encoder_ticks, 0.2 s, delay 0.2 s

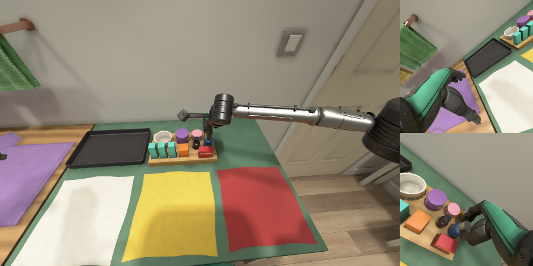R joints 93 39 -96 106 46 -70 76, 555 -82 877, 2 -2 -100, 100 0 2, 18, tips 17 29 124, 23 61 125, 6 62 125, -10 43 56, -22 41 51. L joints 107 125 -83 136 89 -67 12, 330 432 1009, -1 1 -100, -100 0 1, 96, tips 15 12 123, 21 -106 124, 4 -106 125, -13 -107 122, -28 -104 102. Torso joints 229. Base. Head -5 36. Camera 148 -8 1284, 71 -7 -70, -9 -100 1
3103,2491,953,3250,2568,1247,2915,18,17,29,124,23,61,125,6,62,125,-10,43,56,-22,41,51,3260,3471,1100,3591,3059,1285,2179,96,15,12,123,21,-106,124,4,-106,125,-13,-107,122,-28,-104,102,229,0,0,2048,1991,2458

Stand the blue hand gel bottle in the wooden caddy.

3102,2491,953,3250,2567,1248,2916,18,16,28,125,24,62,125,6,63,126,-10,43,56,-21,41,51,3260,3470,1100,3591,3059,1285,2179,96,15,12,123,21,-106,124,4,-106,125,-13,-107,122,-28,-104,102,229,0,0,2048,1991,2457
